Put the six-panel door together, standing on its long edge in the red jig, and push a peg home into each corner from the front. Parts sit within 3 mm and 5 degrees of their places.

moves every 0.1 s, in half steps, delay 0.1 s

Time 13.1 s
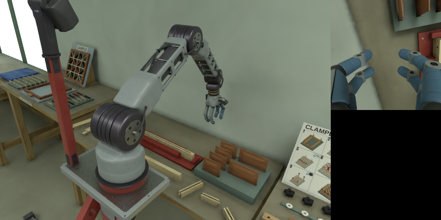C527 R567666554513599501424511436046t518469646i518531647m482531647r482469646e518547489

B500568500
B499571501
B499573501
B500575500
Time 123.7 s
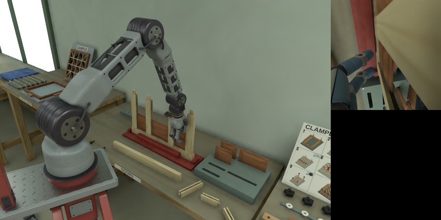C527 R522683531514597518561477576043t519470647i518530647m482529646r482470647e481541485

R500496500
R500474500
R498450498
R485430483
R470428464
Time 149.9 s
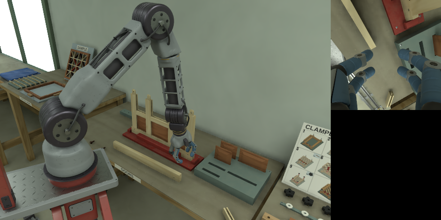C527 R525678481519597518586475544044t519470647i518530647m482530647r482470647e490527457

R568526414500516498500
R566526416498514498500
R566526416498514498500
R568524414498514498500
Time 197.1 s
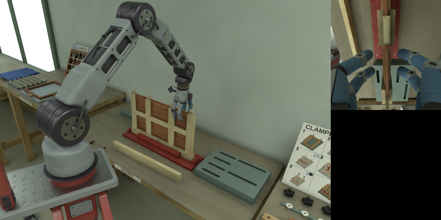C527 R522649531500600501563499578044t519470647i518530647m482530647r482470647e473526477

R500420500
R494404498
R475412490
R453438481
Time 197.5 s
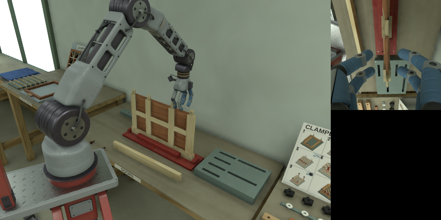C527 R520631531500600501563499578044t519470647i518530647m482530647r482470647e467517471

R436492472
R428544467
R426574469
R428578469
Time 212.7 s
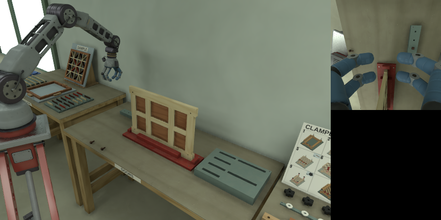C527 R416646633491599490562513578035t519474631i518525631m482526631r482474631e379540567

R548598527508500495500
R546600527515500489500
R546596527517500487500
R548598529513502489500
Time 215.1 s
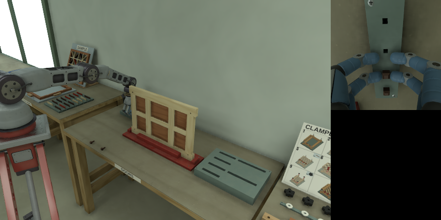C527 R440712648501600500563499577014t519484631i518513631m482514631r482486631e392610577

Rt500504500i500495500m500499500r500501500
Rt500504500i500495500m500501500
Rt500504500i500495500
Rt500504500i500495500
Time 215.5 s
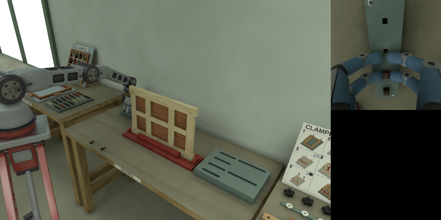C527 R440712648501600500563499577003t519489631i518508631m482514631r482487631e392610577

Rt500504500
Rt500504500
Rt500504500
Rt500500499i500498499m500498499r500501499
R500496500t500505495i500490493m500489494r500510494
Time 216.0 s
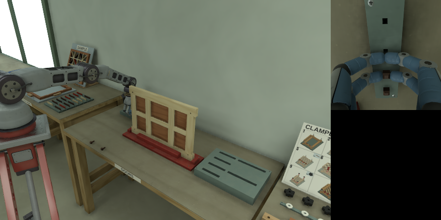C527 R440712648501600500563499577000t519493631i518506631m482514631r482487631e392610577

R500466500t500510491i500482486m500481488r500518488
R500432496t500514489i500478482m500477484r500523484
R495426480502502498500m500478485r500522485
R489444459504504496500t500513491i500479484
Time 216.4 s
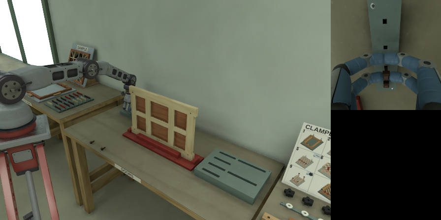C527 R440703648501600501563498577000t519493629i518503629m482512630r482488629e392593577

R484460439506506494500
R479476420507508492500
R474486406509510491500
R471490394511510491500t500510492i500483487m500481488r500519488
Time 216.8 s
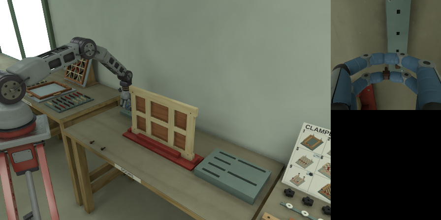C527 R438696637506600505566492574000t519493629i518503629m482512630r482488629e392572574

R472490388511512493500t500506496i500488492m500486493r500514493
R472490386513514493500t500502498i500495496m500492496r500508496
R474490384515514493500t499498500i500501499m500498499r500502499
R484490383517518493500t499498500i500501500
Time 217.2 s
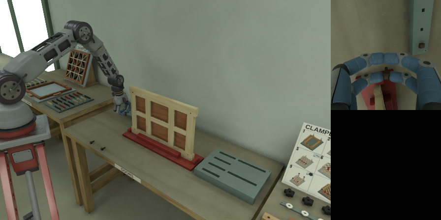C527 R432693614513598513572481567000t519492629i518503629m482512630r482488630e392552566

R496492383520522493500i500501500
R510492384524526494500t500500499i500499499m500496498r500504498
R524490387526530494500t500507496i500490493m500487493r500513493
R539492392530536494500t500512492i500482487m500480487r500521487
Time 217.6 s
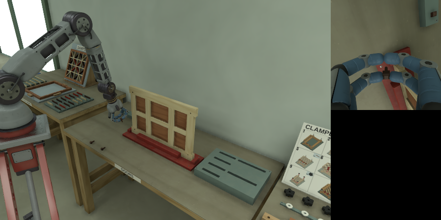C527 R431691590522594526580468551000t518490629i518505629m482513630r482488630e397542554

R551494397532540494500t500512491i500482486m500478485r500522485
R565496404534540494500t500507495i500488491m500483490r500517490
R574496415536540494500t501503498i500494496m500489494r500511494
R584498421538540495500t501499501i500501500m500495498r500505498
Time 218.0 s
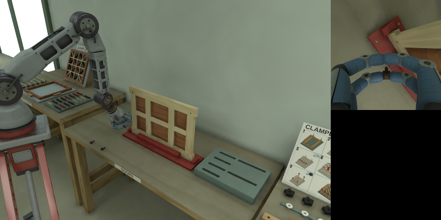C527 R443689566536584541588455514000t518492628i518503628m482513630r482488630e414543534

R589498428536538494500t500497501i500503501m500498499r500502499
R591500430536534494500t500497501
R591500432537532492500t500499500i500501500m500496498r500503498
R591500432539530493500t500507496i500490494m500487493r500513493
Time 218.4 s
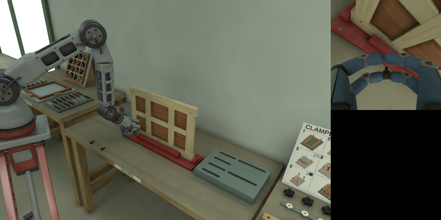C527 R460688553550572549586453482000t518489629i518505629m482513630r482488630e423549520

R591498432539528491500t500513492i500482487m500479487r500520487
R593502430541526491500t500513491i500482486m500478485r500522485
R593506432543522491500t500507496i500488492m500483490r500517490
R593510432549518493500t500503498i500494496m500489494r500511494
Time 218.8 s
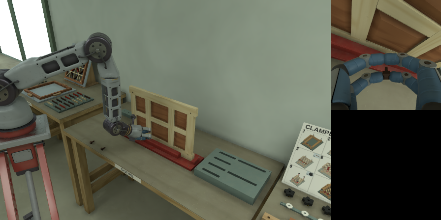C527 R480688538564553555577458452000t519492627i518503627m482512630r482488630e432560503

R591514432553514494500t500498501i500500501m500495498r500505498
R593520432557508494500t500496502i500503502m500498500r500502500
R593524434557502494500m500498499r500502499
R593528434552492496500t500499500i500501500m500497498r500504498
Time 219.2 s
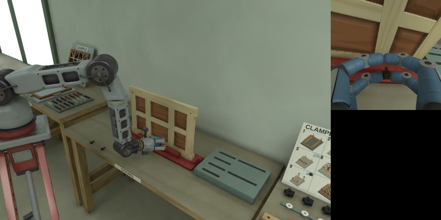C527 R502690522572524565569480431000t519489629i518505629m482513631r482488631e439586481

R588532440544486497500t500507496i500491494m500487493r500513493
R585538454530486498500t500514491i500482486m500479486r500521486
R580540477518488499500t500514491i500482485m500478484r500522484
R562538508508492499500t500508495i500488491m500483489r500517489
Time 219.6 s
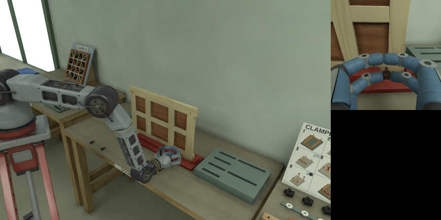C527 R520697511566502575575498434000t519492627i518503627m482513630r482488630e437614471

R540534527t500503498i500493496m500488494r500511494
R518520523500502500500t500499501i500499500m500495498r500505498
R507506511t500496502i500503502m500498499r500502499
hold
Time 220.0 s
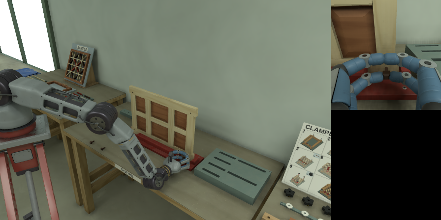C527 R527702514564500577577500436000t519491628i518503628m482513630r482488630e435624474

hold
Rt500506496i500492494m500488493r500512493
Rt500513492i500483487m500480487r500520487
Rt500514491i500481486m500477485r500522485
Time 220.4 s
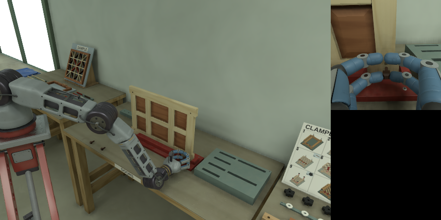C527 R527702515564500577577500436000t519490629i518504628m482513630r482488630e435624475

Rt500510494i500485489m500480487r500520487
Rt500505497i500490494m500485492r500515492
R502500502t499501500i500496498m500491496r500509496
R505498510t499497502i500502502m500497499r500503499
R509498515t500497502i500503502m500498499r500502499
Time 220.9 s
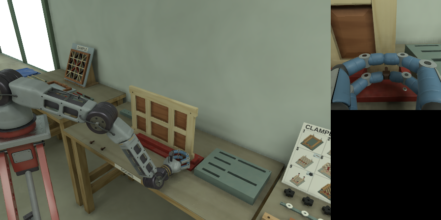C527 R528702516564500577577500436000t518491629i518503628m482513630r482488630e435624475

R511498515i500503501
R509498513t500502499i500498498m500494497r500506497
Rt500509495i500488492m500486492r500514492
Rt500514490i500481485m500478485r500522485
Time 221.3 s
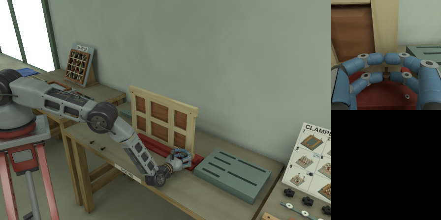C527 R530702518564500577577500436000t518491628i518503627m482513630r482489630e435624477

Rt500512492i500483488m500479486r500520486
R500502500t500506496i500489492m500485491r500514491
Rt500502499i500495497m500491496r500509496
Rt500497501i500501500m500497499r500502499
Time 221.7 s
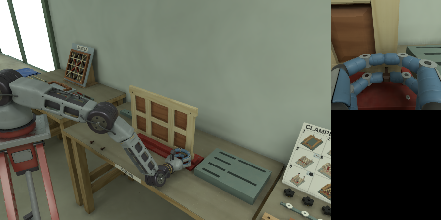C527 R530702518564500577577500436000t519492628i518503628m482512629r482489629e435625477

Rt500497502i500503502m500498500r500502500
hold
Rt500497501i500505502m500499500r500501500
Rt500493501i500510502m500502500r500497500
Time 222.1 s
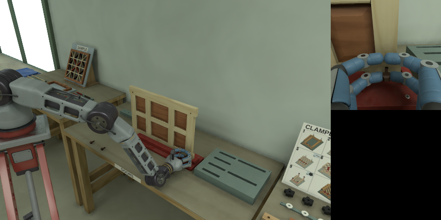C527 R530702518564500577577500436000t519489630i518506629m482513630r482488630e435625477

Rt500491501i500514501m500504500r500495500
Rm500504500r500495500
Rt500497500i500506500
Rr500496501
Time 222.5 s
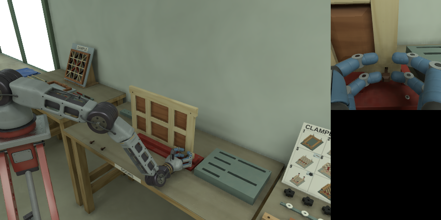C527 R530702518564500577577500436022t519480631i518519630m482517630r482484630e435625477

Rt500501500
Ri500499500r500496501
hold
R498500500r500495501
R491500491496500504500t500501500i500499500r500495502
R483500481491500509500
R487500481483500515500
